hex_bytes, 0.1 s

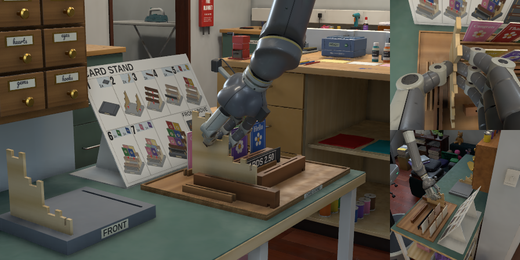R 43 321 1353, -44 76 47, 65 -9 76, 1, tips 0 -14 176, 30 10 178, 0 10 178, -30 10 179. Base. Camera 448, 0 22 98, 100 0 0

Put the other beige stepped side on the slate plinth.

88C76C7D2800800800FF7800800800800800800800800800800800800800800800
